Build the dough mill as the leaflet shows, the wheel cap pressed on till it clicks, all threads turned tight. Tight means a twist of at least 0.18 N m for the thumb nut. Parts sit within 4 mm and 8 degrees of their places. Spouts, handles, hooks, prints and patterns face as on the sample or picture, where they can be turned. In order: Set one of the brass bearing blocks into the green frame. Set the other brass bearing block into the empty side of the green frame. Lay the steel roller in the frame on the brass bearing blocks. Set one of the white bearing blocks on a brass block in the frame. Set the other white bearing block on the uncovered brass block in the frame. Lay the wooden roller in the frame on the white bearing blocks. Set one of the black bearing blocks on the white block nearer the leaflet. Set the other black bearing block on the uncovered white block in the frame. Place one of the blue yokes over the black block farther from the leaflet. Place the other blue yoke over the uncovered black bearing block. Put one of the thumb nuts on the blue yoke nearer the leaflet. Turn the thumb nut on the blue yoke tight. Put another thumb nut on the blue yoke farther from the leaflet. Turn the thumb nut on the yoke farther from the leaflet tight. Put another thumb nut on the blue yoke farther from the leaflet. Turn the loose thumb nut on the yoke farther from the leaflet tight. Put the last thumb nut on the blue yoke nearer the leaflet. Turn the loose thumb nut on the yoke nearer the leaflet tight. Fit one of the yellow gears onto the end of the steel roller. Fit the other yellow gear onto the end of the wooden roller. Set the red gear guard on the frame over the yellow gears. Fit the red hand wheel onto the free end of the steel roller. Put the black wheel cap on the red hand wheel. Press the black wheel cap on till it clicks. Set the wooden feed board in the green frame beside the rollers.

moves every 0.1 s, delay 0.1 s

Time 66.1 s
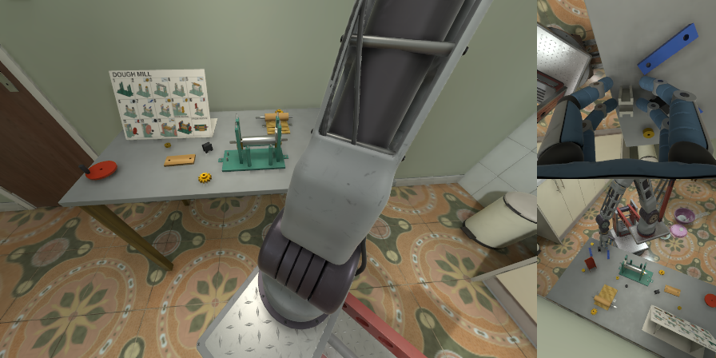C547 R569610362500600500506500600035t518474647i518526646m482520648r482479648e539474312 E449547

Rm500489498r500511498
Rm500486497r500514497
Rm500486496r500514496
Rm500486496
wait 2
R500492500500498501500
R499481500500496501500
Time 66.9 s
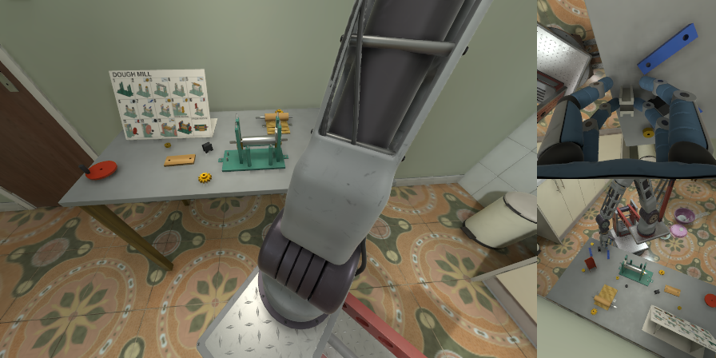C547 R569610362500600500506500600035t518474647i518526646m482516649r482484649e539474312 E449547

R492465502500491500500
R483455504500486500500
R476450506500482500500
R472451507500480500500
R470451507500478500500
